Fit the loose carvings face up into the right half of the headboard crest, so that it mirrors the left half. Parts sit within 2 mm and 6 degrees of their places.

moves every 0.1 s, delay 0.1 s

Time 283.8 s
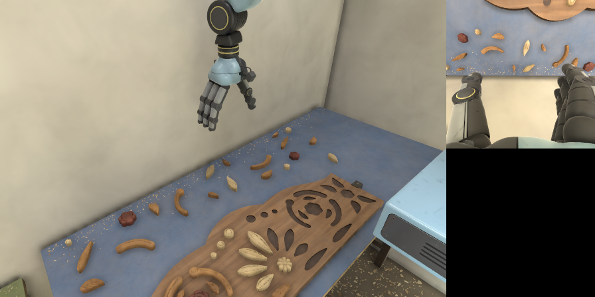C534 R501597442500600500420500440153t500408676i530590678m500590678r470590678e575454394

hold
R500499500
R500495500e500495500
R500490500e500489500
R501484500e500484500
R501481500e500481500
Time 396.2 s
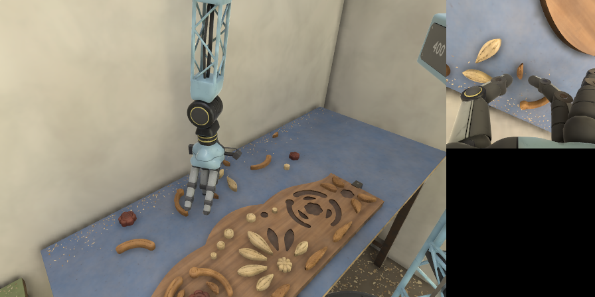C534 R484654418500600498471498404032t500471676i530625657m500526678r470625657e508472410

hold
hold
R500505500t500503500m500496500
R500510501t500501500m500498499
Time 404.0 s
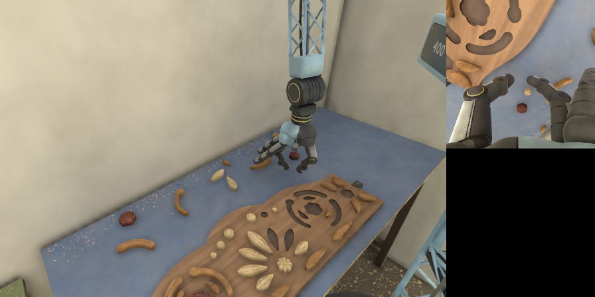C534 R553646436498600501407498537025t500475676i530622659m500523678r470624657e552463444

R472500563
R474505557
R478510548
R487516529
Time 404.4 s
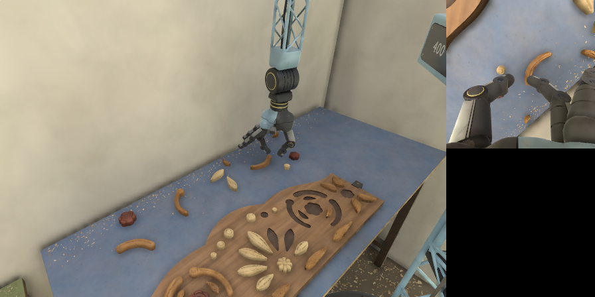C534 R541647461498600500407498538025t500475676i530622659m500523678r470624657e552464444

R495519511501500500500
R500515501
R500507499
hold
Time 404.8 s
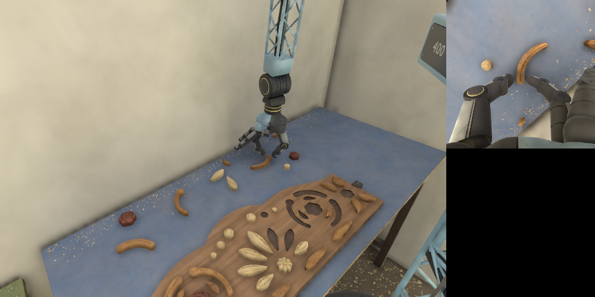C534 R538654466498600501407498538025t500475676i530622659m500523678r470624657e550471446

hold
hold
R499505498t500499500m500501500
R499510497
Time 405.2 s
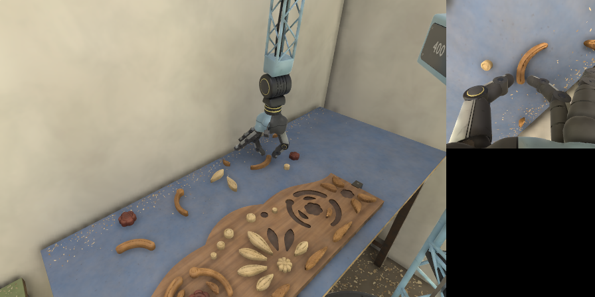C534 R538654466498600501407498538025t500475676i530622659m500523678r470624657e550472446

R499513497
R500513499m500501500
R500510500
R500507500
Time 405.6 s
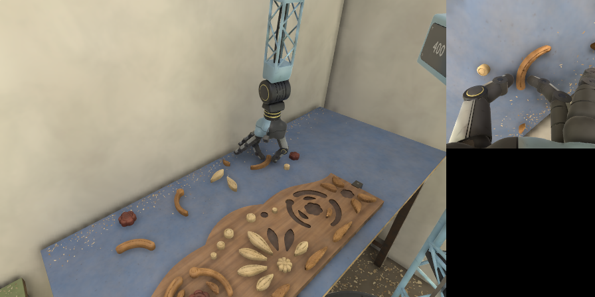C534 R538659465498600501407498538026t500474676i530622659m500524678r470624657e550476446

hold
hold
Rt500502500i500503498m500498500
Rt500505500m500495500
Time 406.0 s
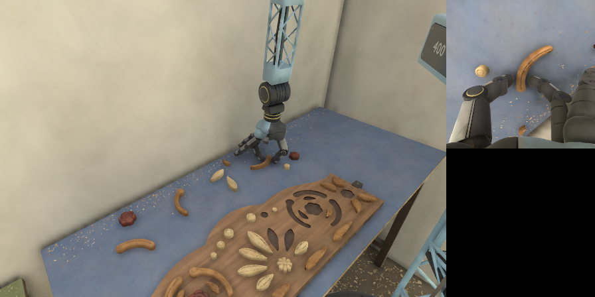C534 R538660465498600501407498538027t500474676i530622659m500524678r470624657e549478446

hold
Rt500505500m500495500
Rt500505500m500495500
Rt500502499m500497499
Rt500504498i500496504m500493497r500496504
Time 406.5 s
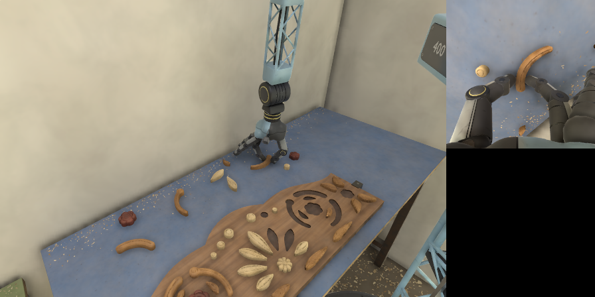C534 R538660465498600501407498538017t500479676i530624657m500519678r470624657e549478446

Rt500505498i500493506m500492497r500493506
R500498500t500506498i500493506m500492497r500493506
R500488500i500492506r500492506
R502476498i500492506r500492506
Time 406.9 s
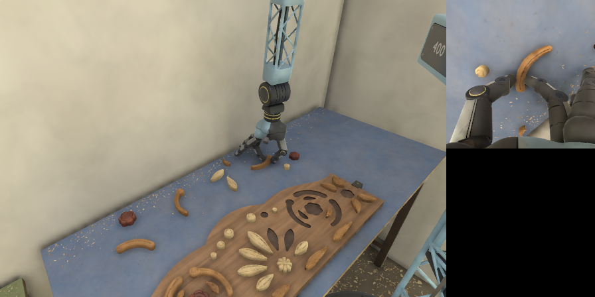C534 R538660465498600501407498538015t500479675i530619662m500517678r470619662e549478446

R508468486500497500500i500492506r500492506
R517468471500493500500i500492505r500492505
R526479456499490500500i500492505r500492505
R532492447499488500500i500493504
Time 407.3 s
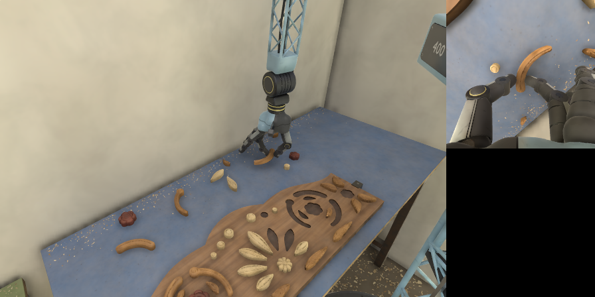C534 R541649460498600502406497533015t500480675i530610668m500517678r470610669e551466445

R534500443499486500500i500492504r500494503
R533500443500484500500
R534500442500484499500i500494503r500495502e496506500
R534500442500484499500i500495502r500495502e493511500
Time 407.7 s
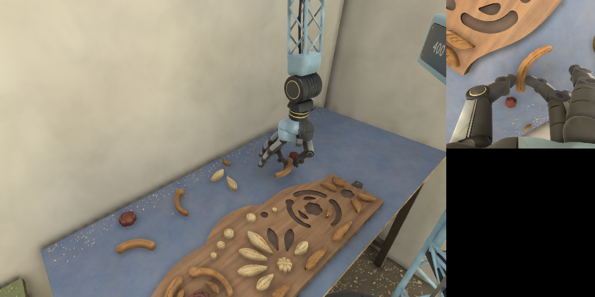C534 R556647438497600501401497514015t500480675i530601673m500517678r470602673e553463445

R534500443499485499500e490517499
R533500444499486500500e487520499
R530501450499489500500e487523499
R525502457500491500500e488524500
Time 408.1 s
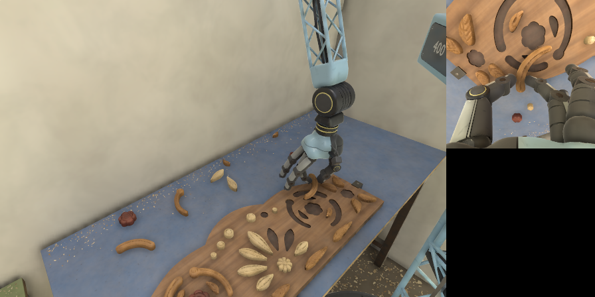C534 R570647414497600500400498492015t500480675i530596675m500517678r470597675e549469444

R518505471e491523500
R510508483500497499500e493519500
R504506493e497510500
Re499502500
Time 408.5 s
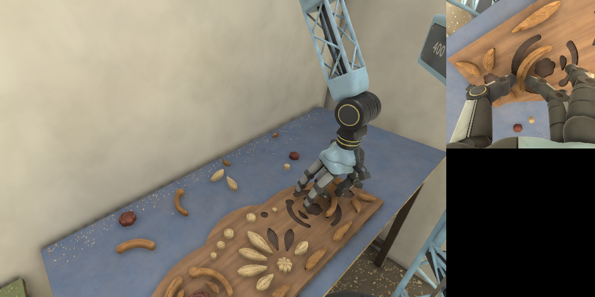C534 R579649401498600500402498483015t500480675i530596675m500517678r470597675e546479444

hold
R500500500
R501501499
R504501496
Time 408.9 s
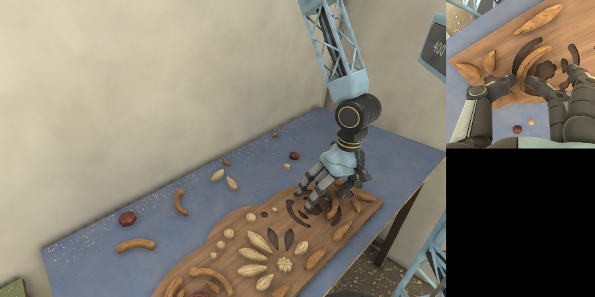C534 R579649401498600500402498482015t500480675i530596675m500517678r470597675e546479444

R508502493499501500500
R508504493
R506506495
R502508497
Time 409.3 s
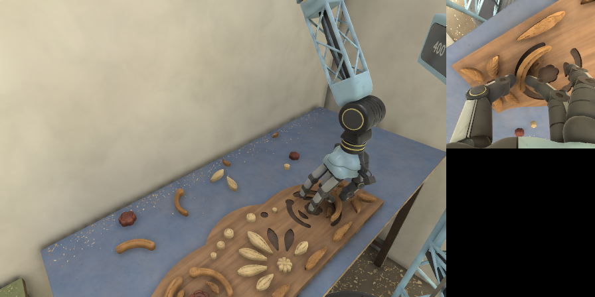C534 R582650399498600499401498483015t500480675i530596675m500517678r470597675e547482445

R501509499
R500508500
R500506500
hold
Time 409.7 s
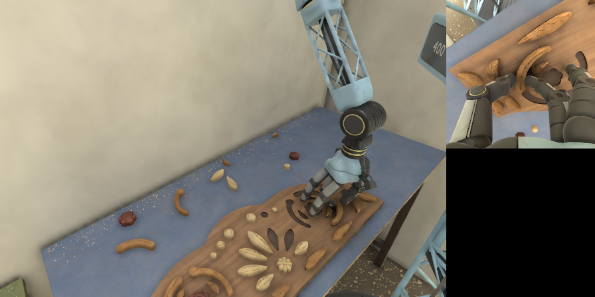C534 R582654398498600499401498483015t500480675i530596675m500517678r470597675e547486446

R500501500
hold
hold
Rt500504499m500494498
Rt500501500m500498500
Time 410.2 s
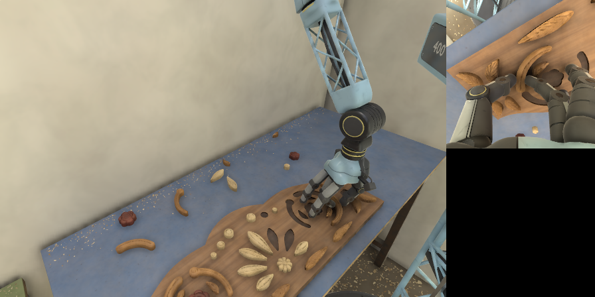C534 R582655398498600499401498483015t500480675i530596675m500517678r470597675e547487446

Rt500499500m500501500
hold
Rt500499500
Rt500498500m500501500
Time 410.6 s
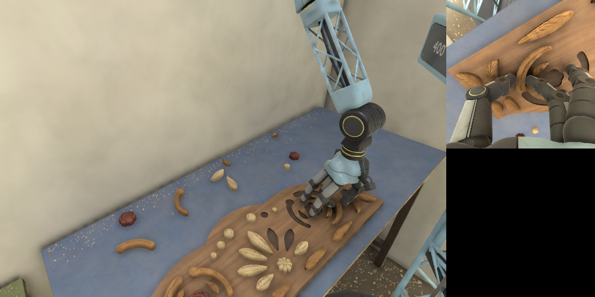C534 R582655398498600499401498483017t500479675i530596675m500519678r470597675e547487446

Rt500497500m500502500
hold
Rt500497500
hold
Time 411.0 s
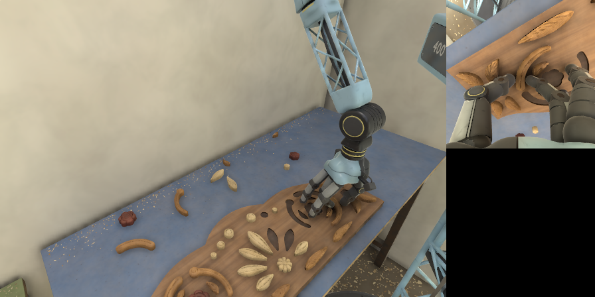C534 R582655398498600499401498483022t500476675i530596675m500521678r470597675e547487446

R500499500
R500489501
R500479505501501500500t500501500i500510495m500501500r500509495
R499478523501505500500t500501500i500516491r500516491
R498485543500510500500i500517490r500516490
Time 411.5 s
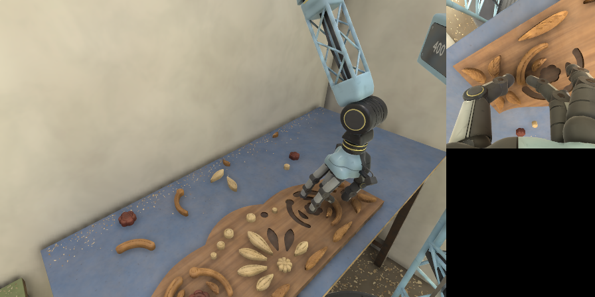C534 R582649400498600500401498484023t500475675i530600673m500521678r470601673e547482445

R499493559499515499500i500515490r500515490
R499498563499519499500i500512492r500512492
R498500564500521499500t500499500i500509493
R498500564500523499500i500507494r500506495
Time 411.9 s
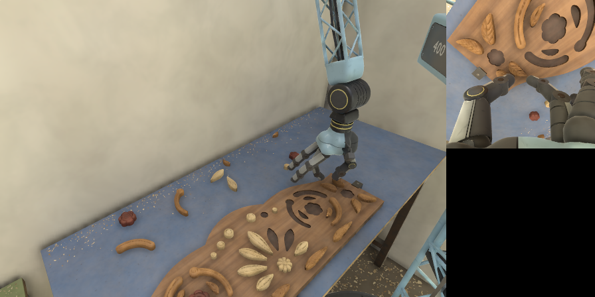C534 R581647423499600500400499507023t500476675i530619661m500522678r470620661e560468449

R498500564500525499500
R498500563500525499500
R498500563500525499500
R498500564500525499500r500501499
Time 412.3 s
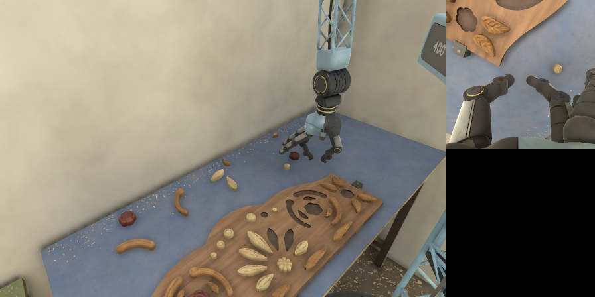C534 R579647450501600499409501541024t500475675i530624657m500522678r470624657e574462452

R498500564500525499500
R498500564500524499500
R498500563500521499500
R498500561500519499500e497515503
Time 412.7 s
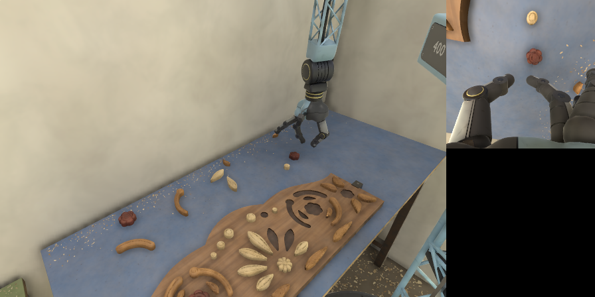C534 R578646473502600498427503568024t500475675i530624657m500522678r470625657e578464454

R499502555500515500500e495518503
R499504546500511500500e496519503
R499509528500507500500
R500512513501504500500
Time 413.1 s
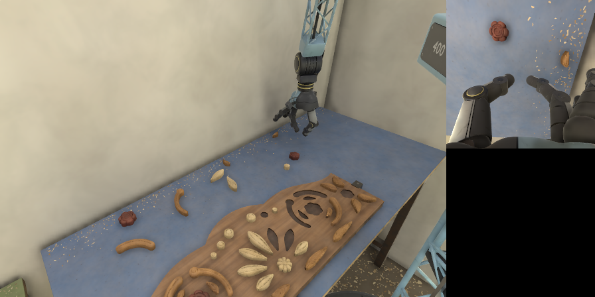C534 R576648498502600496445505584024t500475675i530624657m500522678r470625657e577471455

R501509503
hold
R500500500
hold
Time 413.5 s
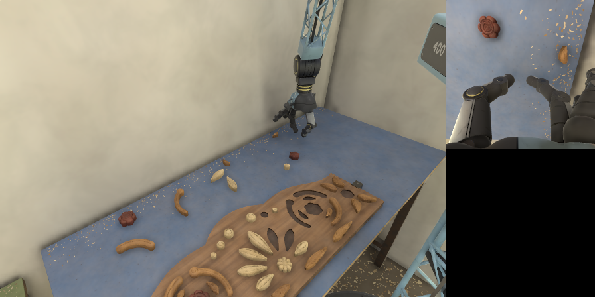C534 R576650500502600496447504585024t500475675i530624657m500522678r470625657e577476456

Ri500498502m500502499r500496503
Ri500496503m500504501
Ri500496503m500504501r500496503
Ri500496503m500504501r500496503
Ri500496503m500505501r500496503
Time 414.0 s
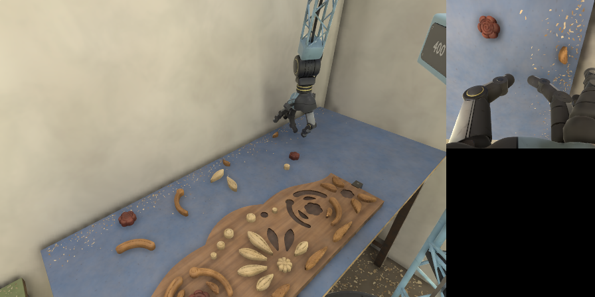C534 R576651500502600497447504585027t500475675i530621660m500525679r470621660e577476456

Ri500496503r500496503
Ri500496503m500505501r500496503
Ri500496503m500505501r500496503
Ri500496503m500505501r500496503
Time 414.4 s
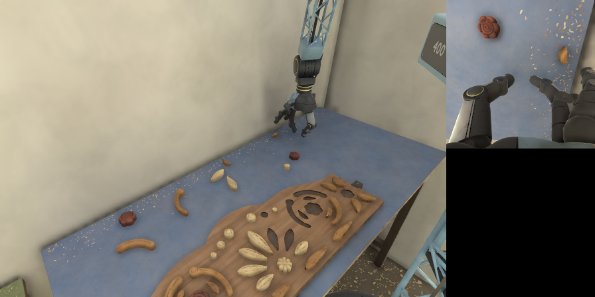C534 R576651500502600497447504585032t500475675i530617663m500530679r470616663e577476456

Ri500496503m500505501r500496503
Ri500496503m500505501r500496503
Ri500496503m500505501r500496503
Ri500496503m500505501r500496503
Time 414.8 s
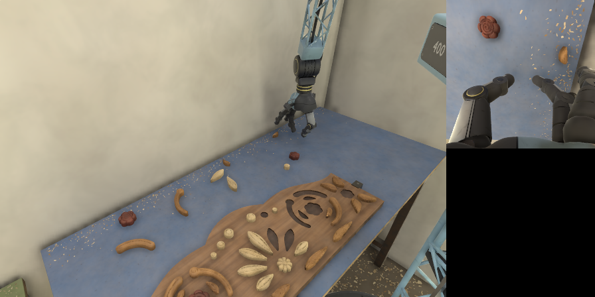C534 R576651500502600497447504585037t500475675i530612666m500535681r470612666e577476456

Ri500496503m500505500r500496503
R499500501i500496503m500505500r500496503
R499500502i500496503m500505500r500496503
R498500503i500496503m500505500r500496503
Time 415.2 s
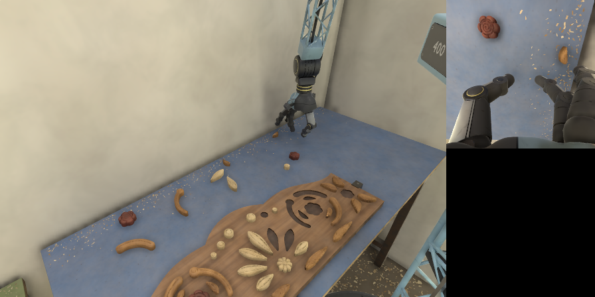C534 R576651500502600497447504585043t500475675i530608669m500541681r470607670e577476456

R498500503i500496503m500505500r500496503
R498500503i500496503m500505500r500496503
R498501503i500496502m500505500r500496502
R498501503i500496502m500505500r500498501
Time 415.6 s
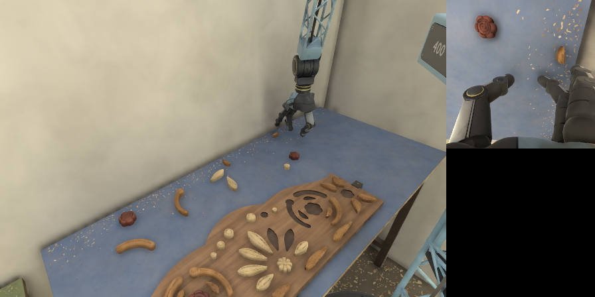C534 R575651501502600497447504585049t500475675i530603673m500547681r470603673e576477456

R498500503i500498501m500505500r500500499
R498500503i500497502m500505500r500499501
R497500503m500505500r500497501
R497500503i500498501m500505500r500496502
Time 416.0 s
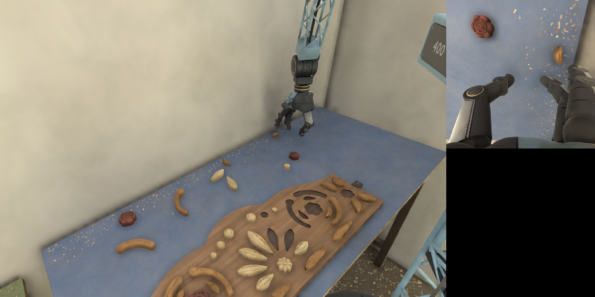C534 R574651503502600497447504585054t500475675i530600675m500552681r470601674e576478456

R498500503i500501499m500505500r500499500
R498500503m500505500r500498501
R498500503i500500499m500505500r500498501
R498500503i500498501m500505500
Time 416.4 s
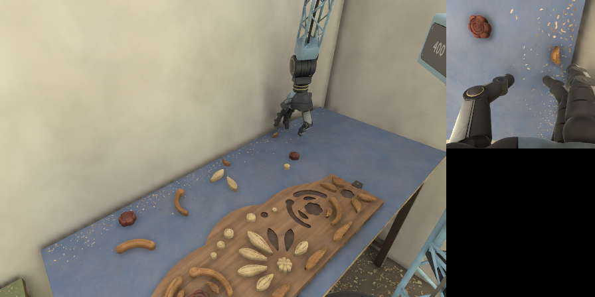C534 R573651504502600496447504585060t500475675i530599675m500558681r470598675e575478456

R498501502i500497502m500505499
R498501503i500496502m500505499
R498500503i500498501m500505499
R498500503i500500499m500505499r500499500
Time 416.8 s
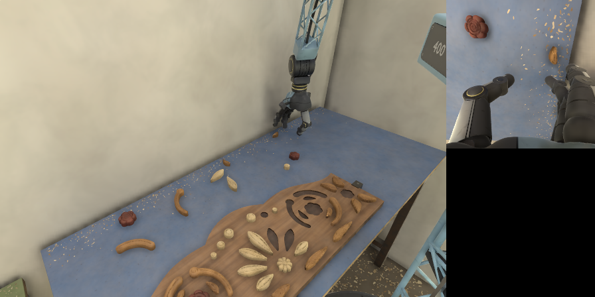C534 R572652505502600497447504585066t500475675i530596676m500564681r470596676e575479456

R498500502i500500499m500504499
Ri500499500m500503500r500499500
Ri500496502m500502500r500498501
R500500500i500496502r500497501
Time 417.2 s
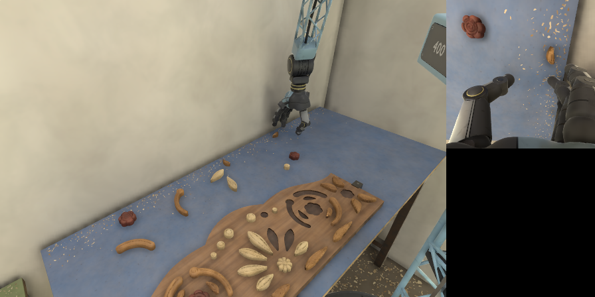C534 R572652506502600497447504585070t500475675i530595676m500568680r470595677e574480456

Rm500502500
hold
R500501500r500498500
Rt500500501m500502500
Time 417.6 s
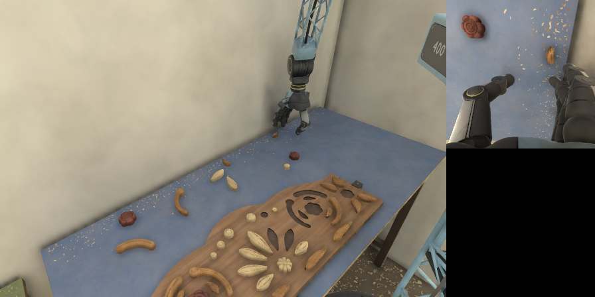C534 R572652506502600497447504585072t500475675i530591678m500571680r470592678e574480456

Rr500499500
hold
Rm500502500r500499501
hold
Rr500500501
Rm500502500r500501500
R500501499
hold
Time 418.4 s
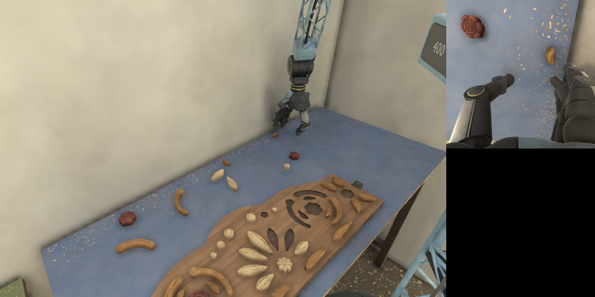C534 R572652506502600497447504585076t500475676i530591678m500574680r470590679e574480456

Rm500502500
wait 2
R500500500m500502500
R500501500
hold
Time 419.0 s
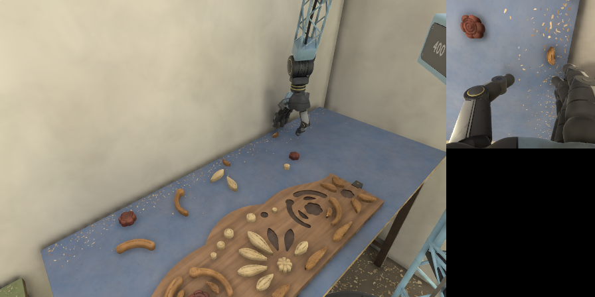C534 R572652506502600497447504585079t500475676i530591678m500577680r470591678e574480456

Rm500502500
hold
Rm500502500
R500500500m500502500
R500502500
R500506500m500502500
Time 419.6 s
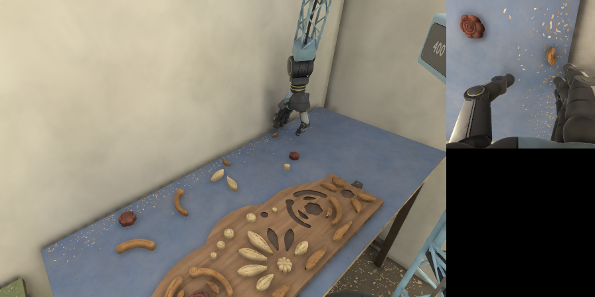C534 R572653506502600497447504585083t500475676i530591678m500582680r470591678e574481456

R500510500m500502500
R500512500m500503500
R500511500m500503499
R500508499m500503499
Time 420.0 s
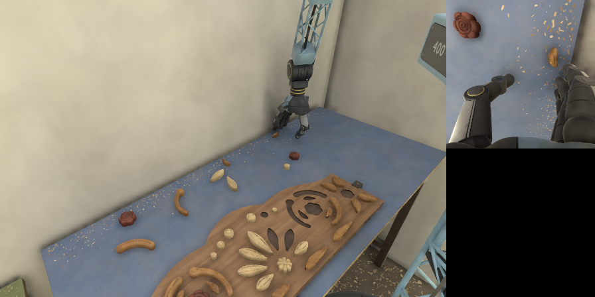C534 R572657506502600496447504585087t500475676i530591678m500585680r470591678e574484457

R501504497m500504499
R503501494m500502500
R505500491m500502500
R506499490m500502499
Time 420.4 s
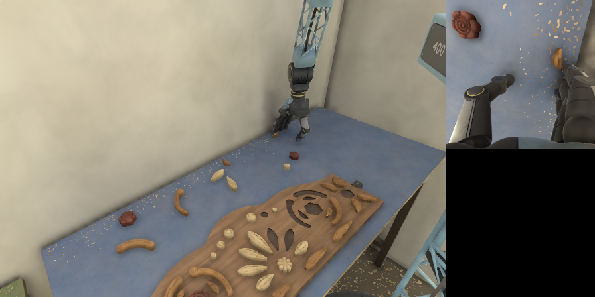C534 R572659505502600497447504585090t500475676i530591678m500589679r470591678e575486457

R506500488
R506499488
R507500488
R507500489
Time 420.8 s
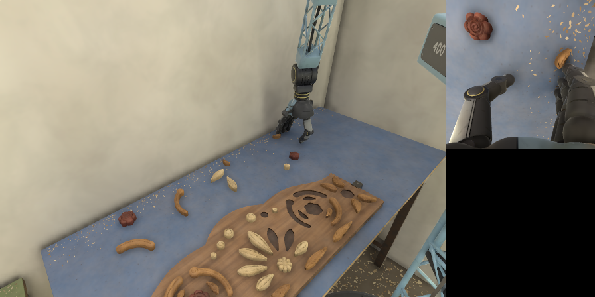C534 R575658500502600497447504585092t500475676i530591678m500590678r470591678e576484457

R506500490
R504499493
R502500495
R501500498
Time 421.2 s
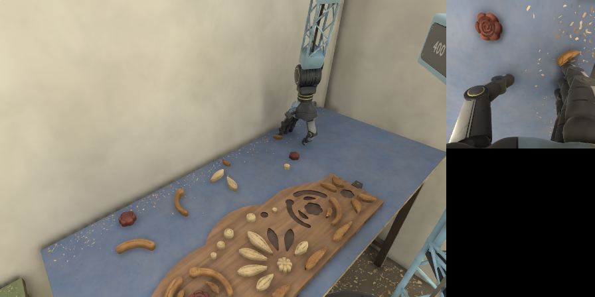C534 R577658497502600497447504585092t500475676i530591678m500590678r470591678e578482457

R500497501
R499493502
R499488501
R500485500
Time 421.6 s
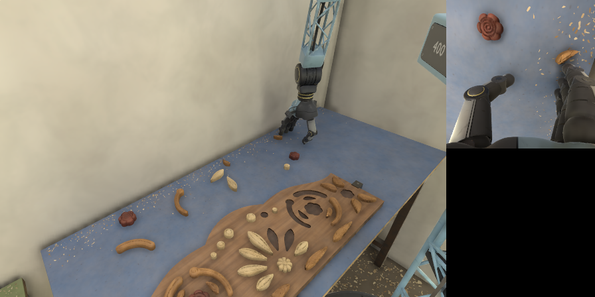C534 R577657497502600497447504585092t500475676i530591678m500590678r470591678e578481457

R501483499
R501484498
R500490499
R500497499
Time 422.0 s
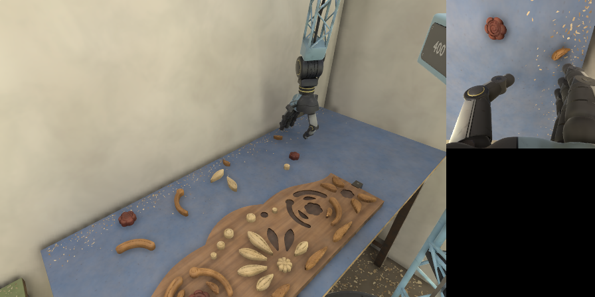C534 R577651497502600497447504585092t500475676i530591678m500590678r470591678e578474456

hold
hold
R494500503500494500500i500534479m500498500r500534478
R488501507500485500500m500494500
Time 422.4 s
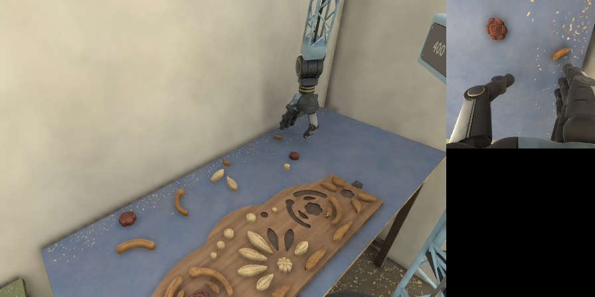C534 R577650497502600497447504584092t500475676i530592678m500590678r470591678e578474456

R487501507501473500500m500491500r500528481
R490501504501463501500m500490500
R493500502501457501500m500490500
R495500503500456501500m500490500
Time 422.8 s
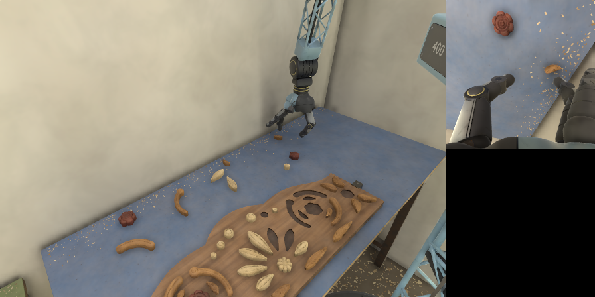C534 R573650499502600498416503554081t500475676i530623659m500579678r470624657e578475456

R495500503500457501500t500501499m500490500
R495501503500457501500m500489500
R496501501500457502500m500489500
R496500502500457502500m500489500
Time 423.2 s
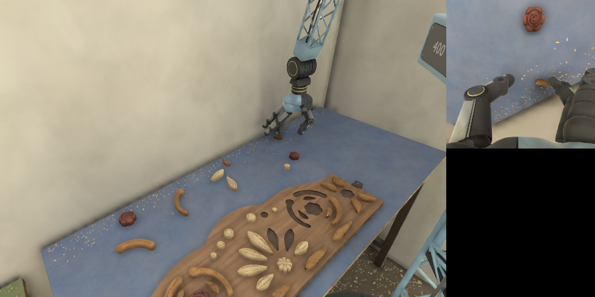C534 R570651500502600500400502493068t500476676i530623659m500567678r470624657e584475458

R495500502499457502500m500489500
R495500502499457501500m500488500
R495501502499457501500m500488500
R494500503500457501500m500488500
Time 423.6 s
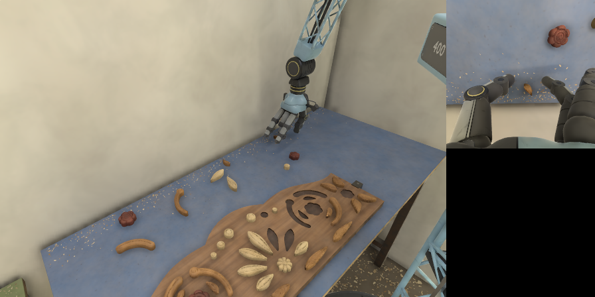C534 R569651501500600499424500436054t500476676i530623659m500553678r470624657e593477459

R494500504499457501500m500489500
R491501505499459501500m500488500
R481503510499472501500m500488500
R473504515500487501500m500488500
